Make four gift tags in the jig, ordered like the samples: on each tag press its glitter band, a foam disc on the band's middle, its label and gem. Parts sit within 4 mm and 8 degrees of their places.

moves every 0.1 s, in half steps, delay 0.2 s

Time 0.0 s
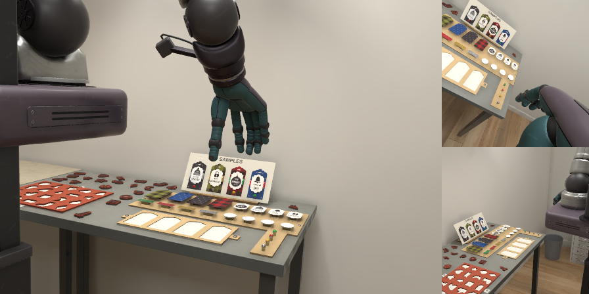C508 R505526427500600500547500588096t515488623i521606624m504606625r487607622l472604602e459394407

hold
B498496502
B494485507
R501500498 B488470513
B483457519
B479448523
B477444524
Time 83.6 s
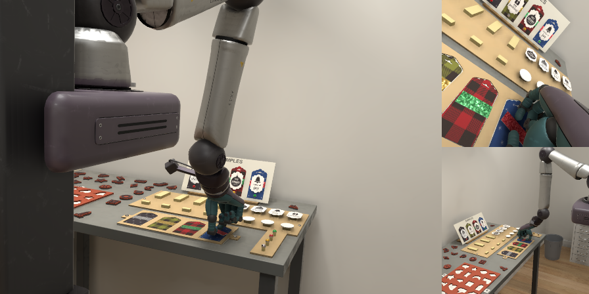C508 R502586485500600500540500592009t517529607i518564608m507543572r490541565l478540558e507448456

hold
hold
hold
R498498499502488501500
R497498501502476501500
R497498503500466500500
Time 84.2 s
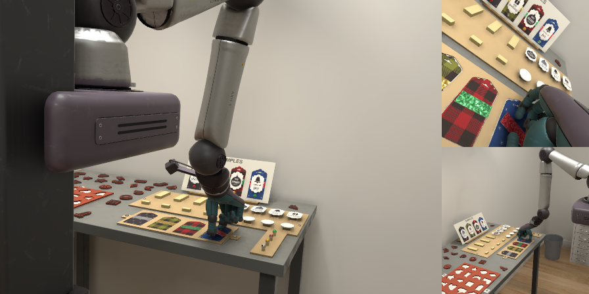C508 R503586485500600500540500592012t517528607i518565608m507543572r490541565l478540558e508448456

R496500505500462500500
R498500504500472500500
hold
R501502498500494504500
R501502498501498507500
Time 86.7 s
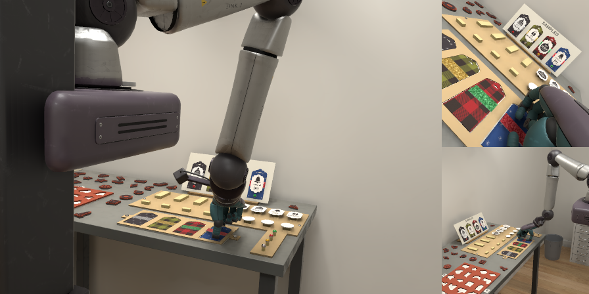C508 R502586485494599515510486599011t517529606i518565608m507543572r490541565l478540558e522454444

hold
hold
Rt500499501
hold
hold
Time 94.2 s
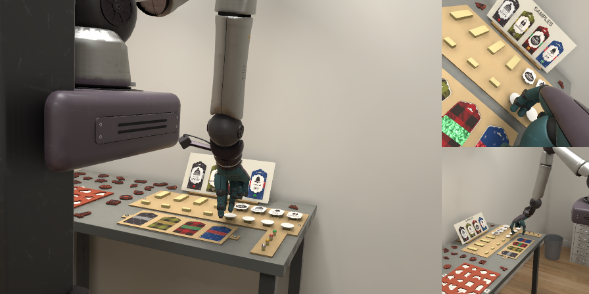C508 R506574496499600495524506597049t515516624i524580625m506580625r490541566l478540559e505435452

R510502539505508498500t500499500i500499500m500499500l501499500
R510504539505508498500t500506499i499495499m500495499r500500499
R510506539505508498500t500502500i500499500m500499500r500499500
R511508537504506500500t500507499i500496499m500497499r500500499
R511508537505506498500t500499501i500502501m500502501r499500500
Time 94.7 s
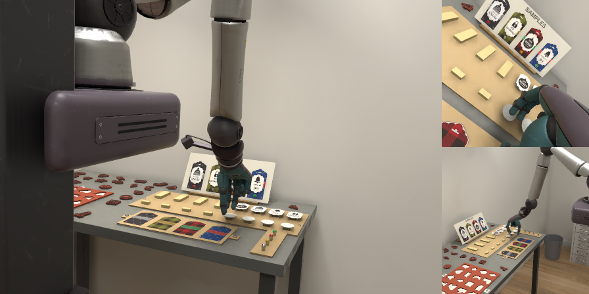C508 R508575504500600498530502595039t515520624i523573625m506573625r490541566l479539559e502437455

R512510535505508498500i500502500r499500500
R508510529
R506510522504506500500t500499500
Rr501500500
R502502505
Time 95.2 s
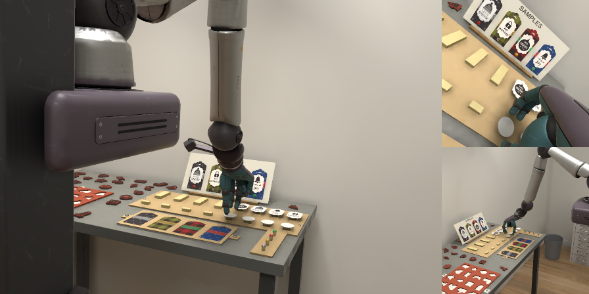C508 R510577511501600501534499594040t515520625i524574625m506574626r489540566l479539559e499441459

hold
hold
hold
R499512497
R499522497
R499528497
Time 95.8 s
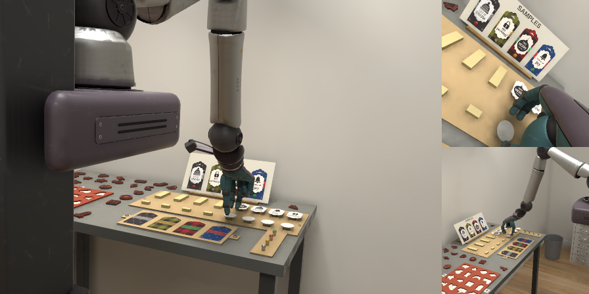C508 R510577513501600502535498594040t515520624i524575625m506574626r490540566l479539559e499442459

R501522498
R501514498
R499508497
hold
hold
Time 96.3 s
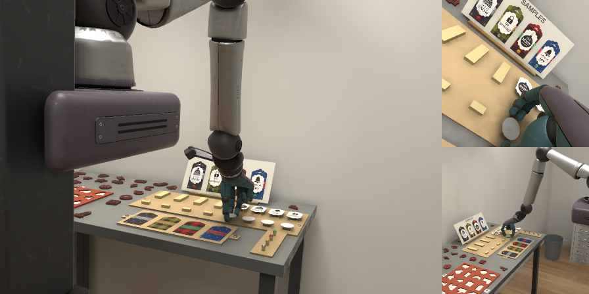C508 R510582513501600502535498594040t515520624i524575625m506574626r490540566l479539559e500446461

hold
Rt500505500i500496501m500495500
hold
Ri500495500
Ri500499499
Ri500498500
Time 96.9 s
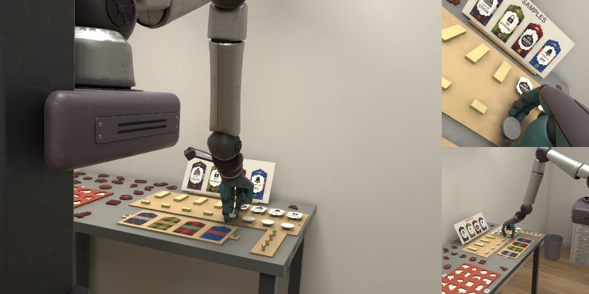C508 R510582512501600502535498594034t515522625i524571626m506570626r490540566l479539559e500446461

R502498501i500499500
hold
R501498503t500502500
R501498503
R501496503
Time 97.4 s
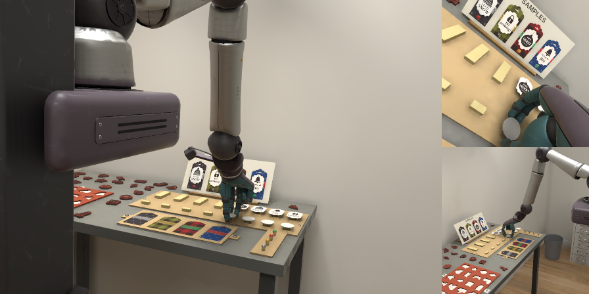C508 R510582513501600502535498594031t515523625i524569625m506570626r490540566l479539559e500446461

R501496503
R501496503t501504499
Rt501505499
R503496503
Rt501506499
hold
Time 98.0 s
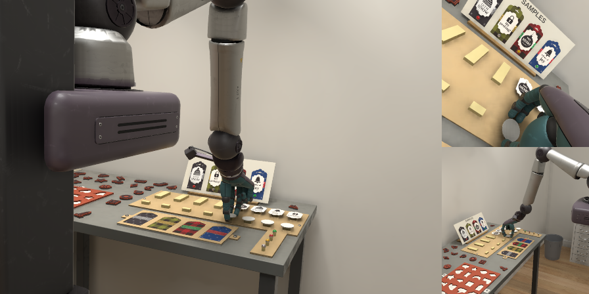C508 R510582513501600502535498594033t515522625i524569625m506569626r490540566l479539559e500446461

R500496500t500504499
Rt500503499
R499492497m501499499
R500488496
R490484494i500498500
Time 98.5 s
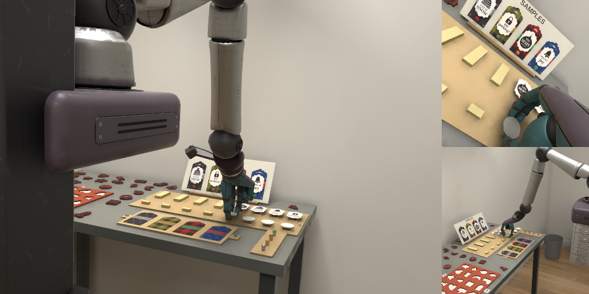C508 R511581514501600502535498594030t515525624i524570626m506570626r490540566l479539559e500446461

R475480492m500498500
R447478487t500502500
R416478483i500498499
R392480480t499502500m500498499
R378486476e410478530
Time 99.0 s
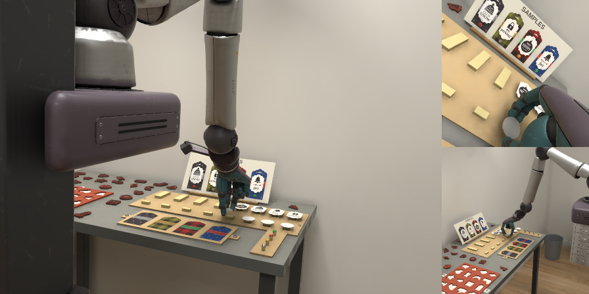C508 R506578513501600502535498594030t515525624i524570626m507570626r490540566l479539559e497443461

R373490477i499498500e405484531
R371496473e402492529
R370502475m499498500e400498528
R370506475e399504526
R372512476t501503500e400512524
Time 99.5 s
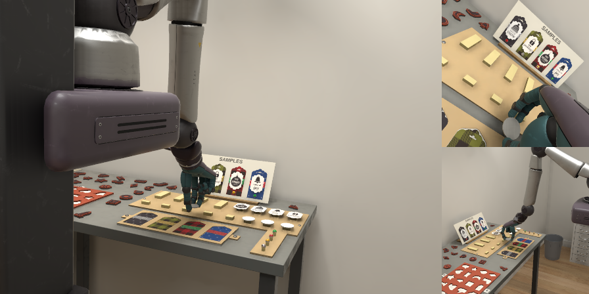C508 R482576509501600502535498594030t514524624i523569625m507569625r490540566l479539559e480438467

R374518475e405518522
R389522476m500499499
R414524482
R444518488
hold
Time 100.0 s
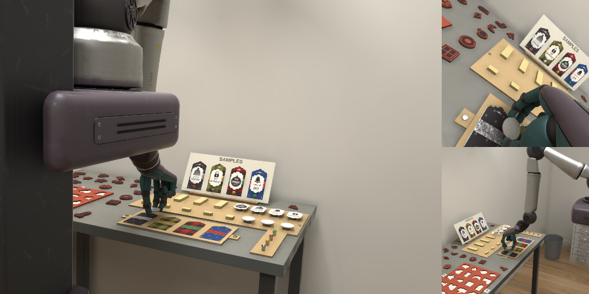C508 R458579504501600502535498594030t515524625i523569625m506569625r490540566l479539559e461440471

Ri500499499m501499500
Rt500503499
hold
Rm500499500
Ri500499500
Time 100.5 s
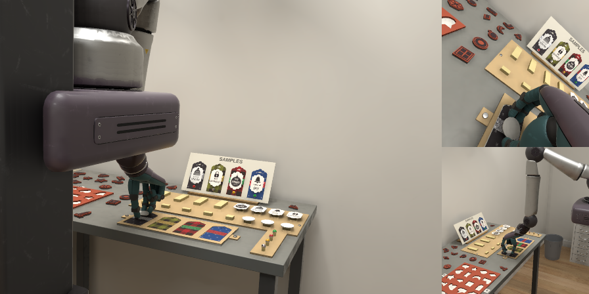C508 R452581504501600502535498594030t515524625i524569625m507569625r490540566l479539559e456443473

R501500498
R502504496
R502506496503502499500t500498500i500503501m500503500
R503506497m500504500
Rt500497499i500504500m500504499
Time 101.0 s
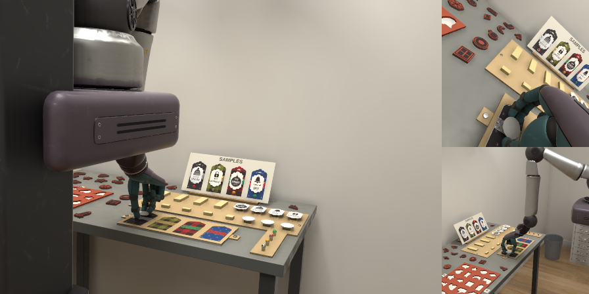C508 R452581504501600502535498594030t515525624i524570625m507569625r490540566l479539559e456443473

Rt500497500i500502500m500502500
R502500496
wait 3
Rt500499501
hold
Rt500498501
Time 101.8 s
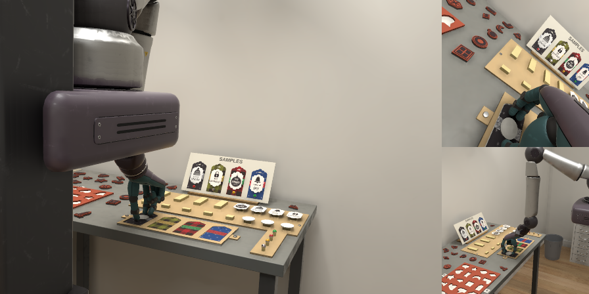C508 R453582504501600503536497593038t515521624i524574626m507574625r490540566l479539559e455444473

hold
hold
Rt501498500
hold
hold
hold
Rt500499500
Rt500499499
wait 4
R502492501t500500501
R504486506504500500500
R512484524507500499500
R518488542508500497500t500501500
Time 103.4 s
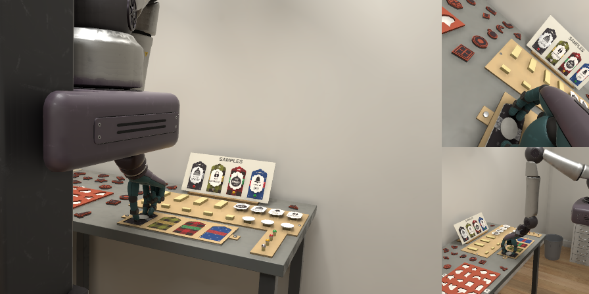C508 R453582503501600503536497593040t515519624i524574626m507574625r490540566l479539559e455444473

R516494541
R511500526
R505506509
R502510501
R501514498
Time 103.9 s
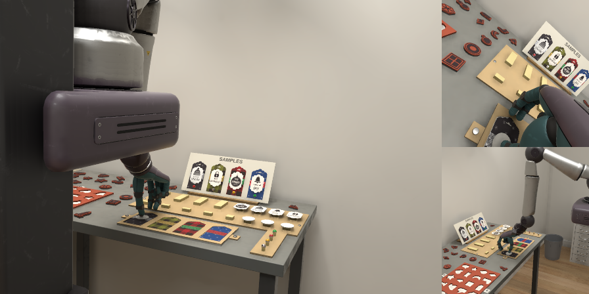C508 R455580510503600506536493593039t515520624i524574626m507574625r490540566l479539559e456443473

R501516498
R502518496
hold
R502516496
Rt501501501
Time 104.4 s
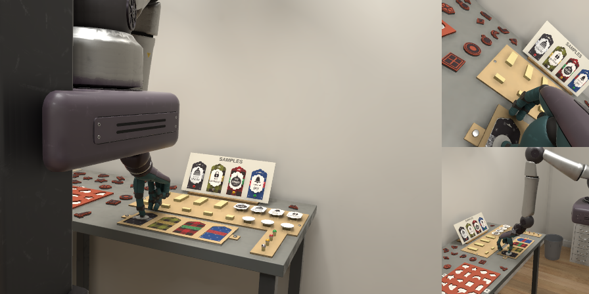C508 R455581510502600506536494593040t514519624i524574626m507574625r490540566l479539559e456444473

R502516496503500499500
hold
Rt501502501
hold
R502510496
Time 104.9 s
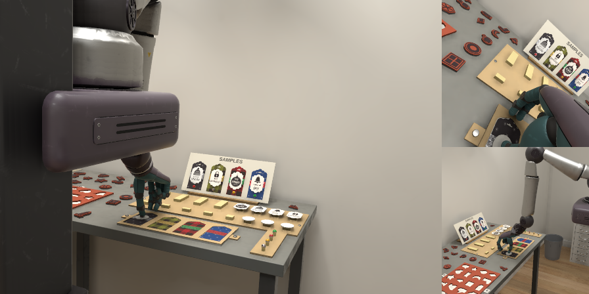C508 R455581510502600505536494593039t514520624i524574626m507574625r490540566l479539559e456444473

R502498496
R514486497t501500500i500501500m500501500
R534474496
R567466495503500499500
R600464493500500500500t500499500
R626474493
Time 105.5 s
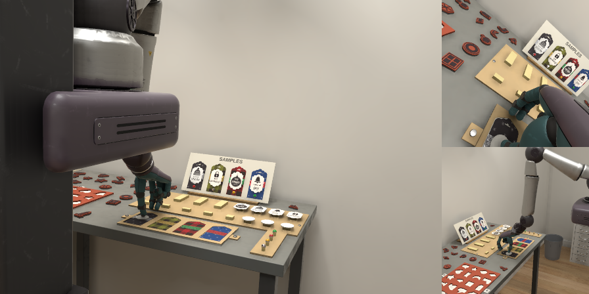C508 R456580510502600506536494593039t515521625i524574626m507574625r490540566l479539559e457443473

R640482495497500501500
R644490492
R646494492497498501500
R646498492
R646502492497500501500
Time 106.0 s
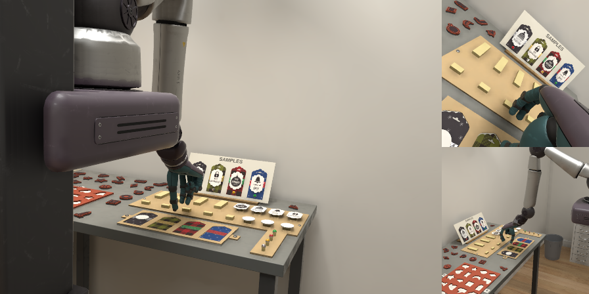C508 R479575510502600505536495593040t515520625i524575626m507575625r490540566l479539559e475438468

R646506492
R644510492497500501500
R630512493
R609512492
R575510496499500502500
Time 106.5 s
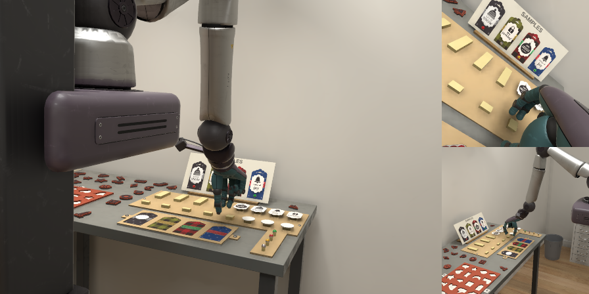C508 R507576509501600503535497593040t515520625i524575626m507575625r490540566l479539559e497440460

R542506498
hold
hold
hold
hold
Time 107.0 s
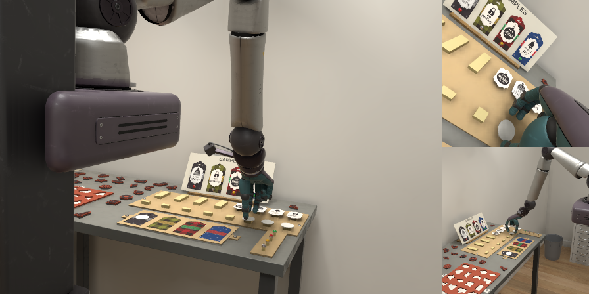C508 R523578508500600502535498594040t515520625i524575626m507575625r490540566l479539559e509443453

R496510498
R496520498501500498500
R496524498
R498520499
R499512497
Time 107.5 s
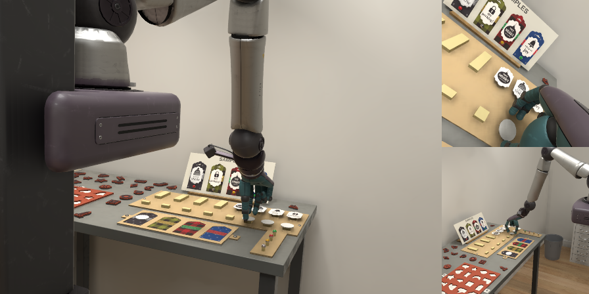C508 R522580508501600502535498594040t515520625i524575626m507575625r490540566l479539559e509444453

R501506498
R499504497
hold
hold
Rt500505500i500495500m500495500
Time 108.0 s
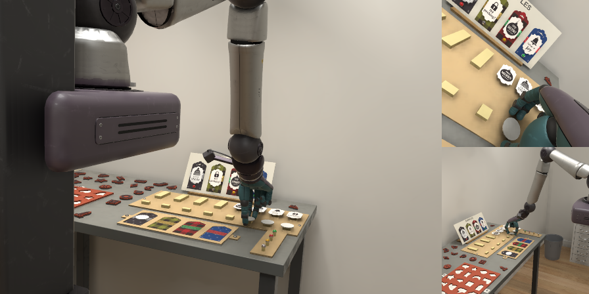C508 R522582508501600503535497594040t515520625i524575626m507575625r490540566l479539559e509447454

hold
Rt500503500i500498500m500499500
Rt500504499i500499499m500500499r500500499
Ri500499500m500498500r499500500
R502498501
Rt500505499i500499500
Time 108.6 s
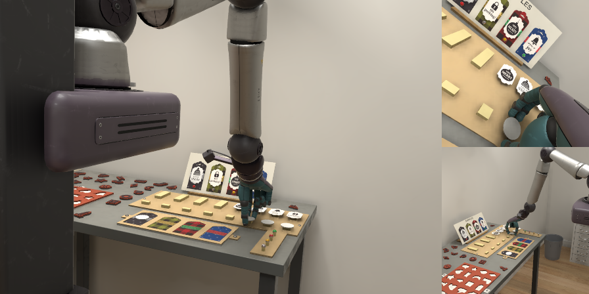C508 R522582508501600502535498594035t515521625i524570625m507571625r490540566l479539559e509447455

R502498501t500503500
R501496503
hold
R501496503
Rt500505499
R501496503
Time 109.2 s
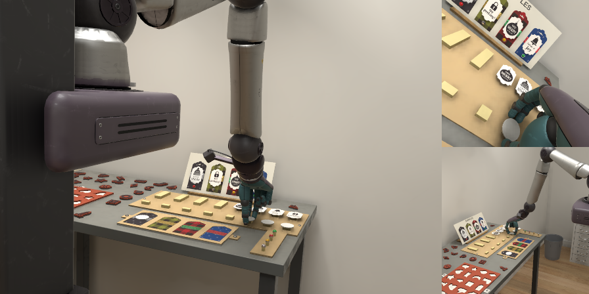C508 R522582509501600502535497594032t515522625i524569625m507569625r490540566l479539559e509447455

Rt500506499
R501496503
R500498500t500504499
R500496500
hold
R500494500
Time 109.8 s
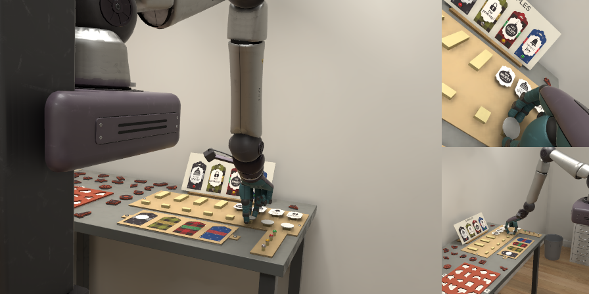C508 R523581509501600503535497594030t515525624i524570625m507570626r490540566l479539559e509447455

R499490497t500503500i500498500
R496486494m499499499
R480480490
R458478487
R421476481t500502500m500498500
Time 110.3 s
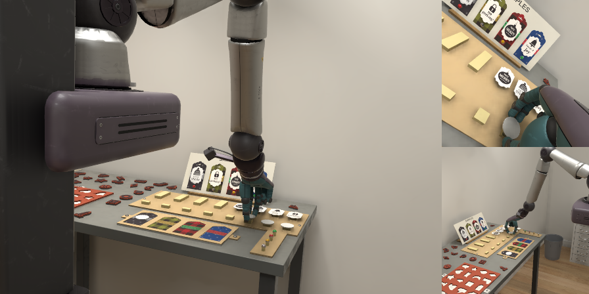C508 R523580509501600502535497594030t515525624i524570626m506570626r490540566l479539559e509446454

R389480474
R368484470i499498500
R358490466
R355498465i499498499e402488544
R355504465e403498542
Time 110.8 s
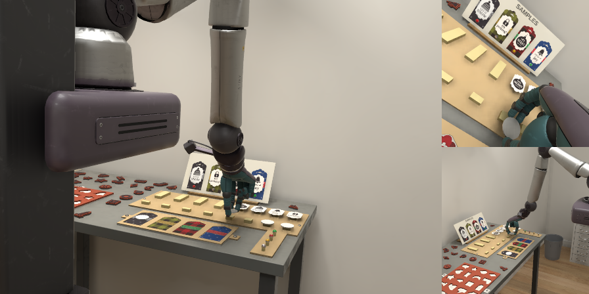C508 R508576506501600503535497594030t515525625i524569626m506569625r490540566l479539559e498440459

R355512465t500503499i500498499m501498499e402510544
R363520466e405520543
R388526472e420528537
R420526478e444528527
R455518488m500499500
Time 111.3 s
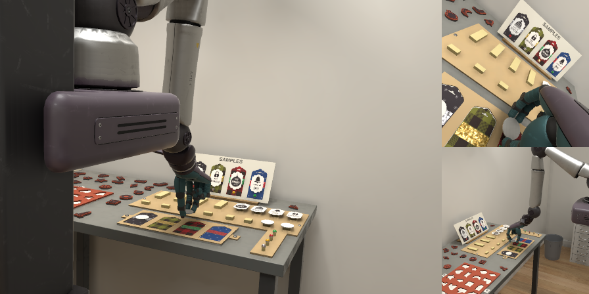C508 R479577500501600503535497594030t515524625i523569625m507569625r490540566l479539559e479439468

hold
R493502495i500498500
Rt501503499
hold
Rm499499499
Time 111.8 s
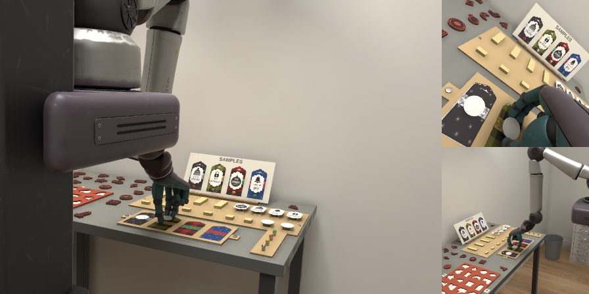C508 R469581497501600503535497594030t515524624i524569625m507569625r490540566l479539559e472443471

hold
hold
Ri500499500m500499500
R503498497t500503500
hold
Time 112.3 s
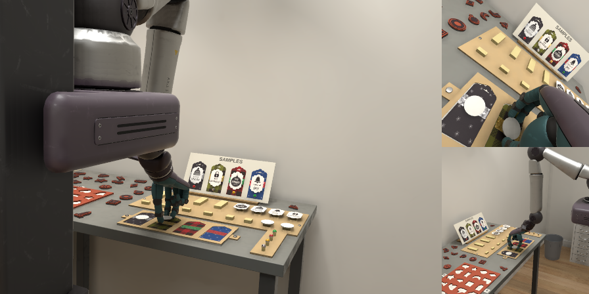C508 R469581497501600502535497594030t515524624i524569625m506569625r490540566l479539559e472443471

Rm500499500
hold
hold
R501504498
R501508498t500498500i499502500m500503500
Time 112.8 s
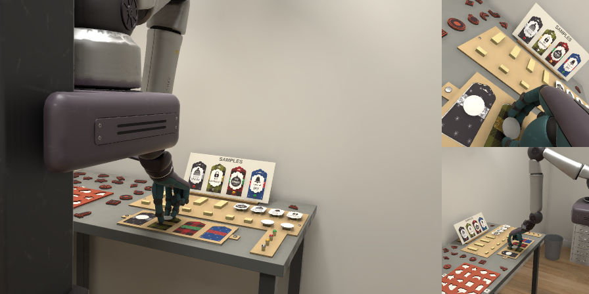C508 R469581497501600502535497594030t515525624i524569626m506569625r490540566l479539559e472443471

Rt500497500i499503500m500504500
Ri499504500m501504500
R501502498t500497500i500502500m500502500
hold
hold
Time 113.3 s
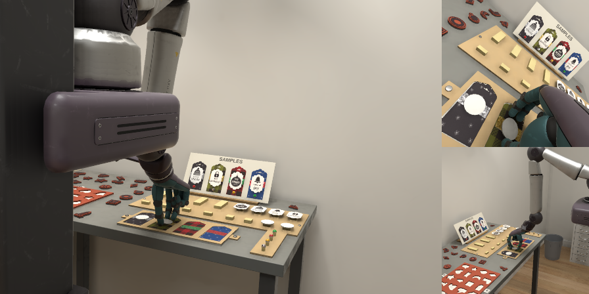C508 R469582497501600502535497594035t515522624i523572626m506573625r490540566l479539559e472444471

R502500496t500498500
hold
hold
hold
R501500498500500500500
hold
hold
hold
Rt500498501
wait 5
R501500498500500500500t499500500
hold
hold
Rt500500499
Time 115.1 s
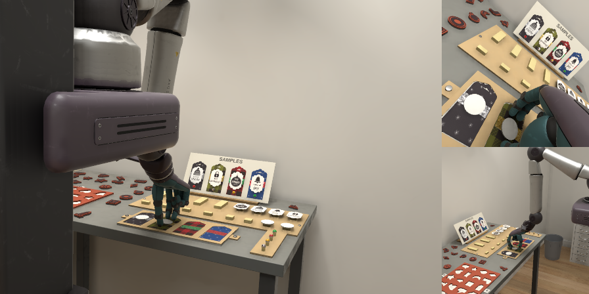C508 R469582497501600502535498594039t515520625i523573626m506573625r490540566l479539559e472444471

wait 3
R503490499503500499500
R505480504504500500500t500501500
R510480523507500499500
R516486541507500499500
R515496538
R511502526
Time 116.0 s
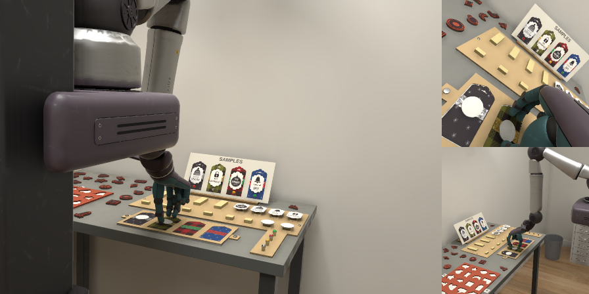C508 R469580498501600504535496594038t515520624i523573626m506573625r490540566l479539559e472442471

R505506509503500499500
R502510501
R501516498
R501518498
hold
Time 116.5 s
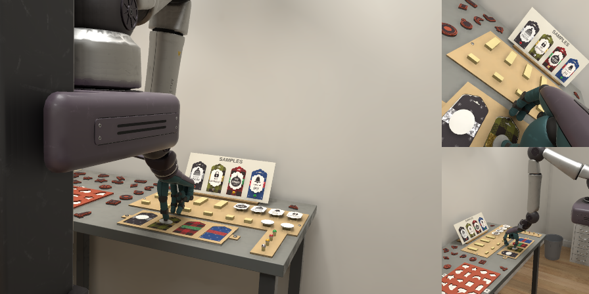C508 R471581503502600506535494593038t515520624i523573626m506574625r490540566l479539559e472443471

R502514496t501500501
hold
hold
R501500498
R503486497t501498501i500501500m500501500
